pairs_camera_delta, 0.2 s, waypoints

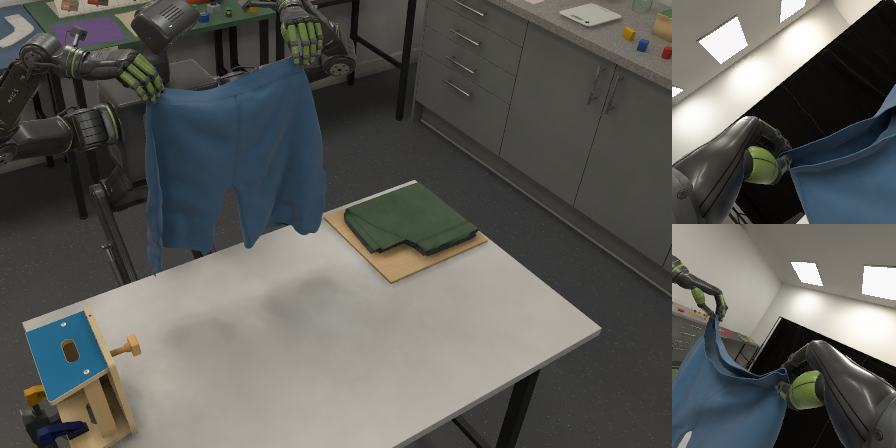R -365 -264 1462, 65 61 45, 74 -40 -53, 0, tips 17 45 122, 21 59 126, 4 55 124, -12 52 122, -27 54 109. L -82 -359 1618, 16 99 -3, -23 7 97, 0, tips 16 -48 121, 23 -59 126, 4 -54 124, -12 -51 122, -27 -53 109. Base. Camera 1315, 5 -79 -62

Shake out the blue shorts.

R: position x=+0 y=+0 z=+0 rotation rx=-0.1 ry=+0.0 rz=+0.0 thumb thumb_x=+2 thumb_y=+23 thumb_z=-12 index index_x=-1 index_y=-18 index_z=-7 middle middle_x=+0 middle_y=-5 middle_z=-2 | L: position x=+0 y=+0 z=+0 rotation rx=-0.1 ry=+0.0 rz=+0.0 thumb thumb_x=+2 thumb_y=-20 thumb_z=-11 index index_x=-3 index_y=+19 index_z=-8 middle middle_x=+0 middle_y=+4 middle_z=-3 little little_x=+0 little_y=+0 little_z=+0 | base forward=+0 left=+0 turn_left=+0.0
